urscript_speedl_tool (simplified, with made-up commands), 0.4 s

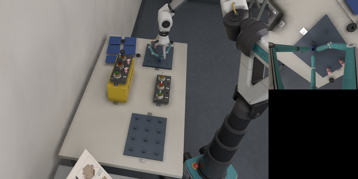R 188 1040 1218, 0 100 0, -15 0 99, 24, tips 0 -19 168, 16 9 167, -16 9 167. Base. Camera 1063, 1 74 67, 100 -2 0

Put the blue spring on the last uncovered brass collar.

speedl(in_tool([0.004, 0.002, 0.054, 0.00, 0.00, 0.00]), a=5)
rq_move(219)
set_thumb([0.000, 0.000, 0.000])
set_index([0.000, 0.000, 0.000])
set_middle([0.000, 0.000, 0.000])
set_base([0.000, 0.000, 0.000])
